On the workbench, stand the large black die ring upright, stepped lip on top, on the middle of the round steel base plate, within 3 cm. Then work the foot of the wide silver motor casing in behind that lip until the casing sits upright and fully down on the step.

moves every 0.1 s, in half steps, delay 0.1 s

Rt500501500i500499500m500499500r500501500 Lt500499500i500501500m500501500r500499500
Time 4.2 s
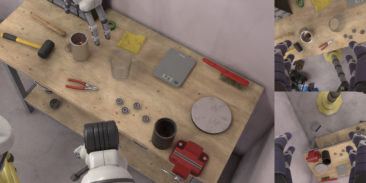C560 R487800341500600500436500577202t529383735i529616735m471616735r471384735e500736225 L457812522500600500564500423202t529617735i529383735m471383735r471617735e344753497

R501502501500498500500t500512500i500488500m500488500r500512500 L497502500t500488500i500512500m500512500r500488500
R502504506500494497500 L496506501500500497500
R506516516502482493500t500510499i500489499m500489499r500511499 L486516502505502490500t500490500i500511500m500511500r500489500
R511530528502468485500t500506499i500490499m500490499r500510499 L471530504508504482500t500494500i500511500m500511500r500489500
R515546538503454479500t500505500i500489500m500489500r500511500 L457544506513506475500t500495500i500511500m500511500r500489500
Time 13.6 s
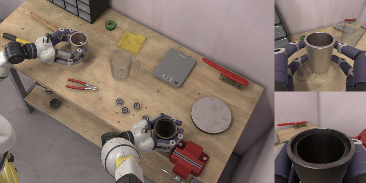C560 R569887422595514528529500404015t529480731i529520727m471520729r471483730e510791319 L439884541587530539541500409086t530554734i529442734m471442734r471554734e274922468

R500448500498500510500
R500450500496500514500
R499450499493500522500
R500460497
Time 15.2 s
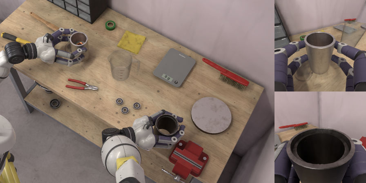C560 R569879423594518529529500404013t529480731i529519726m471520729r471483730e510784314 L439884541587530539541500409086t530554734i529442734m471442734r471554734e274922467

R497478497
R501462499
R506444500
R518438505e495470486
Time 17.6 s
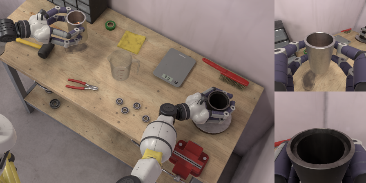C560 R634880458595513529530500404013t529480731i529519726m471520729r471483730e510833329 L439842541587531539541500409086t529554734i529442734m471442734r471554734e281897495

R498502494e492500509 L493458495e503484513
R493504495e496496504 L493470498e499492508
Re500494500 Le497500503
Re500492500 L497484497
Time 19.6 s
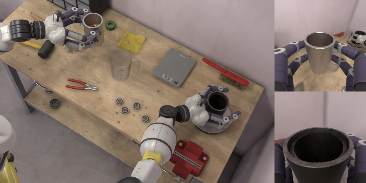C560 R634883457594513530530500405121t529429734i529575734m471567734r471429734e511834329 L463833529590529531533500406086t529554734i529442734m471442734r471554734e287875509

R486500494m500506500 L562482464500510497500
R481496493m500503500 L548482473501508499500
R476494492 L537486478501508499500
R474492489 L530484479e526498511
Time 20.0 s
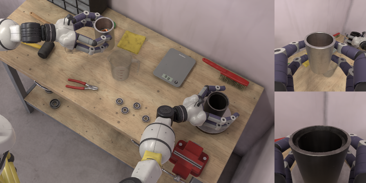C560 R630883456595513530530500405130t529422734i529578735m471577734r471422734e512832327 L476832523592529527528500404086t529554734i529442734m471442734r471554734e290855516

R474496491 L532484482500506497500e549538510
R474496491 L535486482500506497500e560558508
R462490488 L545484476502506496500
R447482483499500501500 L554482468502506496500
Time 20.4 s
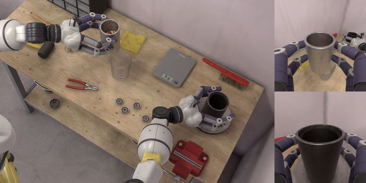C560 R625882455594513530530500405130t529422734i529578735m471577734r471422734e514827325 L483832520593528523524500403086t529554734i529442734m471442734r471554734e299860518

R433476479 L563480466502506496500
R428466476500500506500 L563484466500506497500
R417456472497500508500 L560484465502508496500
R414448472495502510500e505424472 L544484471502506496500
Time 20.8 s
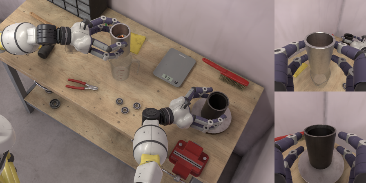C560 R613878451594515531531500405130t529422734i529578735m471577734r471422735e518817319 L494831514594528520521500402086t529554734i529442734m471442734r471554734e318870520

R419452473497502508500e498430480 L524484482
R437464481498502507500 L506488492
R458474486498504507500 L500488497
R481486493
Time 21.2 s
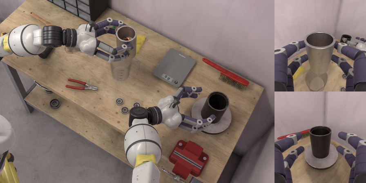C560 R596869446593520531532500405130t529422734i529578735m471577734r471422735e519802313 L501830510595527517518500402086t529554734i529442734m471442734r471554734e327874519

hold
R499498499 L497490500
R499498499
hold
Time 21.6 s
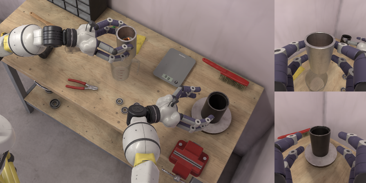C560 R595868445593522529530500405130t529422734i529578735m471577734r471422735e519801313 L501830510595527517518500402086t529554734i529442734m471442734r471554734e327874519

hold
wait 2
R497496497 L496488496
L495486494
hold
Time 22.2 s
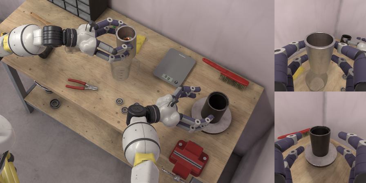C560 R594868445593522529530500405130t529422734i529578735m471577734r471422735e519801313 L501830510595527517518500402086t529554734i529442734m471442734r471554734e327874519

hold
hold
hold
L497488497e483480507
Le471458512
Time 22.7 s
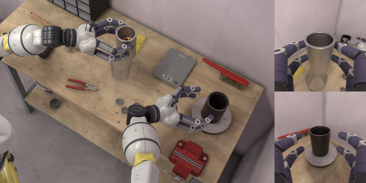C560 R594868445593522529530500405130t529422734i529578735m471577734r471422735e519801313 L501829510595527517518500402086t529554734i529442734m471442734r471554734e327874519

Le467446514
Le465444512
L496490498500502497500e465448509
Le471454507
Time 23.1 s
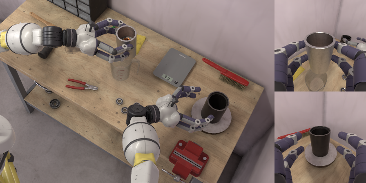C560 R594868445593522529530500405130t529422734i529578735m471577734r471422735e519801313 L501829509595526518518500402086t529554734i529442734m471442734r471554734e322865522

Le476454506
Le476452506
Le480452504
Le484460503
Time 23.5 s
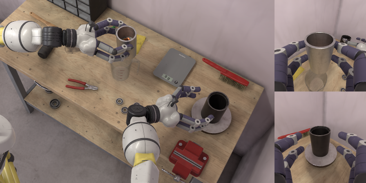C560 R594868445593522529530500405130t529422734i529578735m471577734r471422735e519801313 L501829509595526517518500402086t529554734i529442734m471442734r471554734e317856523

Le481460503
Le483462502
Le487464501
Le487468501
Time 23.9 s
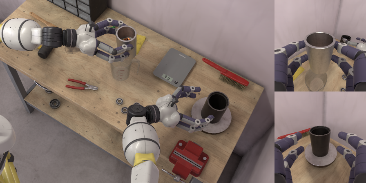C560 R594868445593522529530500405130t529422734i529578735m471577734r471422735e519801313 L501829509595526517518500402086t529554734i529442734m471442734r471554734e314848524

Le487470501
Le492472499
Le492472499
Le492472499
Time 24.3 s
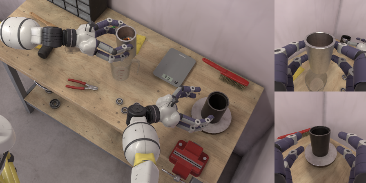C560 R594868445593522529530500405130t529422734i529578735m471577734r471422735e519801313 L501829510595526517518500402086t529554734i529442734m471442734r471554734e312843524

Le492476499
Le494476500
Le492476499
Le492476499
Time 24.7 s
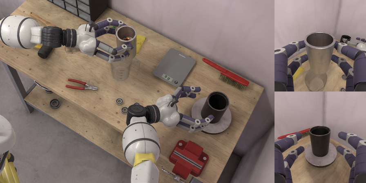C560 R594868445593522529530500405130t529422734i529578735m471577734r471422735e519801313 L501829509595526517518500402086t529554734i529442734m471442734r471554734e311838524

L497486497501500499500e493476501
Le499482501
L497490497
hold
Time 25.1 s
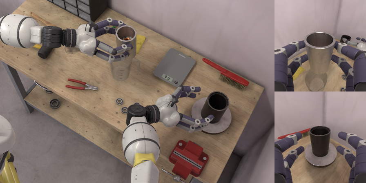C560 R594868445593522529530500405130t529422734i529578735m471577734r471422735e519801313 L501829509595526517518500402086t529554734i529442734m471442734r471554734e310834524

hold
hold
hold
R499496496 L500490497
R499494490 L506490495
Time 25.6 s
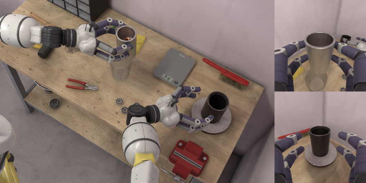C560 R594868445593522529530500405130t529422734i529578735m471577734r471422735e519801313 L501829509595526517518500402086t529554734i529442734m471442734r471554734e310833524

R499490474500498503500 L522490486500502497500
R498486459 L540488475500506497500
R498480438500496506500 L562488464500508497500
R496478423497496508500 L576488456502508496500e582500511
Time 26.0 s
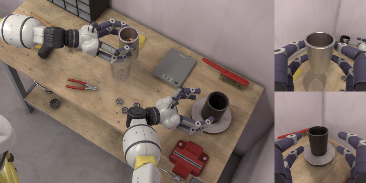C560 R594867442593523530531500405130t529422734i529578735m471577734r471422735e521798308 L504829508595526516517500401086t529554734i529442734m471442734r471554734e314834524

R497470412497496508500 L589490453502508496500e593504508
R495472410496498511500 L591488452502510496500e597506504
R495470410497498511500 L589490453500510497500e599504500
R496472408497498511500 L591492452502510496500e597508497
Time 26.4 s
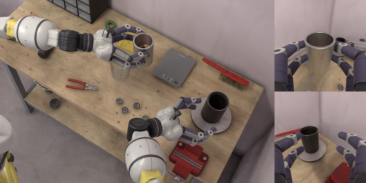C560 R593862425590528533534500406130t529422734i529578735m471577734r471422735e527788290 L524829498596525509509499400086t529554734i529442734m471442734r471554734e333835526

R498470408497498508500e513456403 L589488450502510496500e594506494
R497470409495498510500e509456404 L589486453502510496500e593504490
R495468413495498510500e506458404 L591486452500510494500e593500487
R495476416496498511500e504468408 L591488452500510494500e592502483
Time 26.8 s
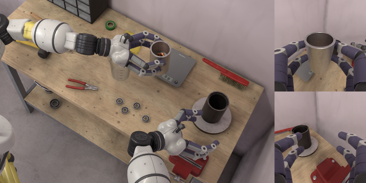C560 R592856406587534535537500407130t529422734i529578735m471577734r471422735e530779270 L543830488597525501501500400086t529554734i529442734m471442734r471554734e353836525

R497478428497498508500 L592490450500510494500e593504479
R498482446 L591488452500510494500e591502476
R498490467498500504500 L589488453500510494500e587494474
R498494483 L591488454500510494500e588490470
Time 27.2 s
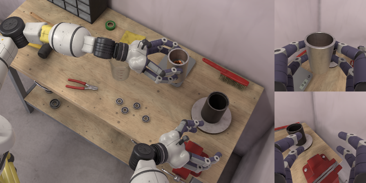C560 R591852392584540536539500408130t529422734i529578735m471577734r471422735e530774253 L563830478597523494494500400086t529554734i529442734m471442734r471554734e372835521

R501496492 L592488453502508496500e591492464
L591484452500508494500e587488463
Re500496503 L591482452500510494500e588486457
Re499500501 L588488451500510494500e585488454
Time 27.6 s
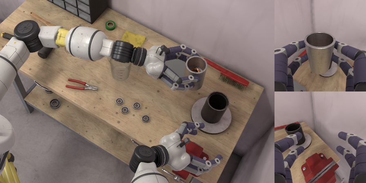C560 R591852390584541536539500408130t529422734i529578735m471577734r471422735e530773251 L580830470597522487487500401086t529554734i529442734m471442734r471554734e390832514

Re499498499 L591488452499508496500e585486448
L589488453499508496500e585484446
L579492459500506494500e577494448
L564502467500504494500
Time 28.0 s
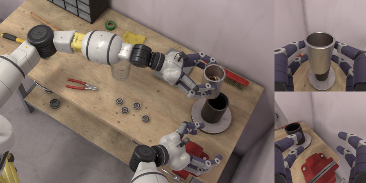C560 R591852390584541535539500408130t529422734i529578735m471577734r471422735e530773252 L602830459595521479478499402086t529554734i529442734m471442734r471554734e407829504

L542520481500502497500
L525524492
L508512501
L497500500
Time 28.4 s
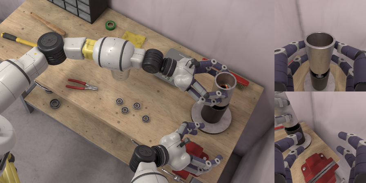C560 R591852390584541535539500408130t529422734i529578735m471577734r471422735e530773251 L613836453595521476475500403086t529554734i529442734m471442734r471554734e417832496

R497498497 L496490501500500497500
L496488501
hold
hold
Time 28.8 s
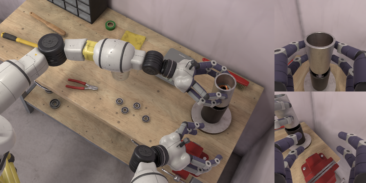C560 R591852390584541536539500408130t529422734i529578735m471577734r471422735e530773251 L613837453595520476475500403086t529554734i529442734m471442734r471554734e418833496

hold
hold
L496486501
L494486502
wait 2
R496498498
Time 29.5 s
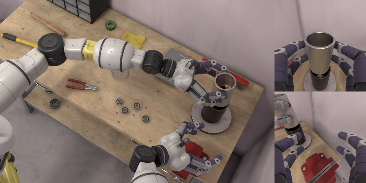C560 R591852390584541536539500408130t529422734i529578735m471577734r471422735e530773251 L613837454595520476475500403086t529554734i529442734m471442734r471554734e417833496

hold
L497490497
R497496500 L498492494
L498500494500500497500
L498506494e499502501
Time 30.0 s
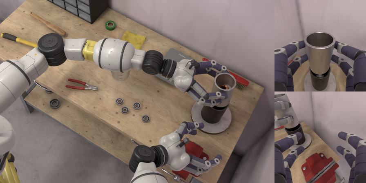C560 R591852390584541536539500408130t529422734i529578735m471577734r471422735e530773251 L613837453595520476475500403086t529554734i529442734m471442734r471554734e417833496

L496510498e497506503
Re501498501 L496504498e499504501
L493500501e496502504
L492496499
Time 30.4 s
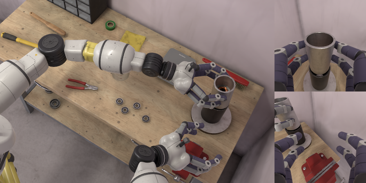C560 R591852390584541536539500408130t529422734i529578735m471577734r471422735e530773251 L613841453595520476475500403086t529554734i529442734m471442734r471554734e417834496

L490492501
L489492499
L493492498
L497492497500500500500
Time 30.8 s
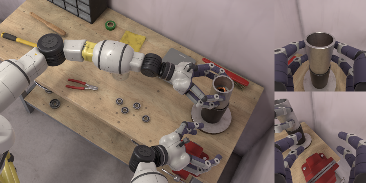C560 R591852390584541536539500408130t529422734i529578735m471577734r471422735e530773251 L612842453595520476475500403086t529554734i529442734m471442734r471554734e416835497

L501494499501500504500
L503496497502500506500
L506498498504500507500
L506500498502500509500
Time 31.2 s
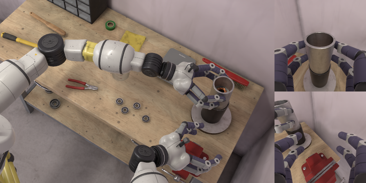C560 R591852390584541536539500408130t529422734i529578735m471577734r471422735e530773252 L612843453594523476475500403086t529554734i529442734m471442734r471554734e417834496

R499498499 L504496499501500507500
L501498499502500506500
L501498499
hold
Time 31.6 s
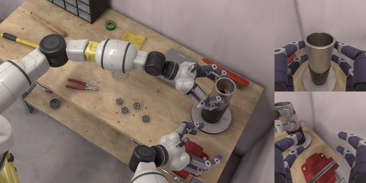C560 R591852390584541535539500408130t529422734i529578735m471577734r471422735e530773252 L614845452593529476475500403086t529554734i529442734m471442734r471554734e420832494

hold
hold
L497502500500500500500t500486497i500521496m500521496r500480496
L497500500t499500500i500501500m500501500r500499500
